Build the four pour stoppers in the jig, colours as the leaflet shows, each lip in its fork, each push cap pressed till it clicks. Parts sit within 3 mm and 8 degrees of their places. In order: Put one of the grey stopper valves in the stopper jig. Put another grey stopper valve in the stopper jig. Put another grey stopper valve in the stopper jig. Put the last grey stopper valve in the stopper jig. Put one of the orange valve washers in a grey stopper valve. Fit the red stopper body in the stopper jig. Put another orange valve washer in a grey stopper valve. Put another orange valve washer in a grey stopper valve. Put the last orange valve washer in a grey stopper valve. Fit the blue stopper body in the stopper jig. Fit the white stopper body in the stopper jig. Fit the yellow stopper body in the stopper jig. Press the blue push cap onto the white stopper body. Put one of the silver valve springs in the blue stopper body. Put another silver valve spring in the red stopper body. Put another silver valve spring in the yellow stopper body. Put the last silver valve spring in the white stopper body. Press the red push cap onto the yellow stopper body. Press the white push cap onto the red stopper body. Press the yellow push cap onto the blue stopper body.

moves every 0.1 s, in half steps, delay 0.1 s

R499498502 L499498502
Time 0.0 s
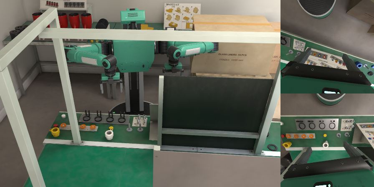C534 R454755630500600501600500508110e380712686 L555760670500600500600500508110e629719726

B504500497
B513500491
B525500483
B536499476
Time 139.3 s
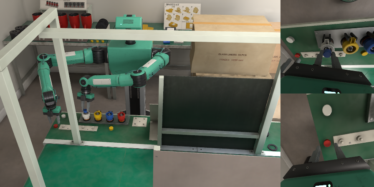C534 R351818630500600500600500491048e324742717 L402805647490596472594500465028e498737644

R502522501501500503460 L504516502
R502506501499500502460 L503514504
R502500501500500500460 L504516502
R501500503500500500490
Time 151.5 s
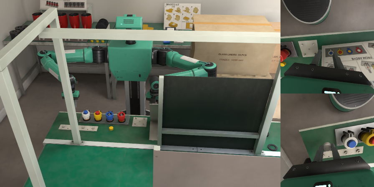C534 R379802654499600500600501491027e322739726 L523800640500600500594500465040e614735660

R634496482
R634498482
R635498480e566486374
R635498480499500497500e580486377
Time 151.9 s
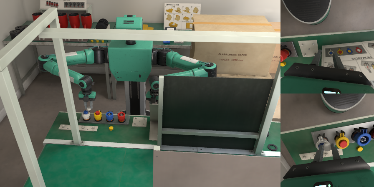C534 R412801649499600500600501491027e331735699 L523800640500600500594500465040e614735660

R634498482e590488384
R631498483e596492394
R626498483e602496404
R619498483e599500419
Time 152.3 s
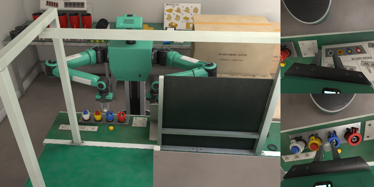C534 R438801645499600500600501491027e351732673 L523800640500600500594500465040e614735660

R602498486e587500437
R582500489
R556502493
R534506495
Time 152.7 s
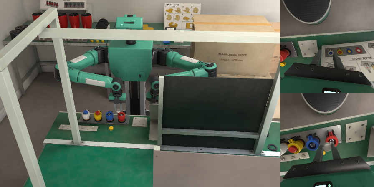C534 R460801642499600500600501491027e371731658 L523800640500600500594500465040e614735660

R514508498
R503508499
R499506502
R499504502
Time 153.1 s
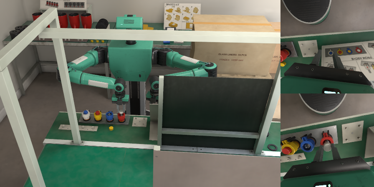C534 R465803641500600500600500491027e375733656 L523800640500600500594500465040e614735660

hold
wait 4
R496498503
hold
hold
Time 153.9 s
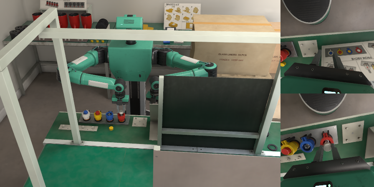C534 R465804641500600500600500491027e375733656 L523800640500600500594500465040e614735660

hold
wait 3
R499508502
R499516502
R499518502
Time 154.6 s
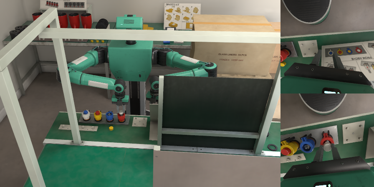C534 R465805641500600500600500491027e375733656 L523800640500600500594500465040e614735660

R499516502
R499516502
R499514502
R499518502
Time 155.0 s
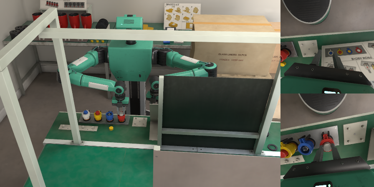C534 R465808641500600500600500491027e375736656 L523800640500600500594500465040e614735660

R499522502
hold
R499518502
R499512502
R499504502
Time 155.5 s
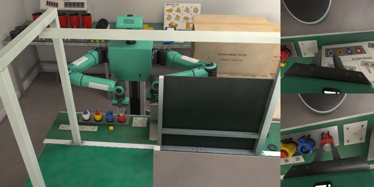C534 R465808641500600500600500491027e375736655 L523800641500600500594500465040e614735660

hold
R498502504
hold
hold
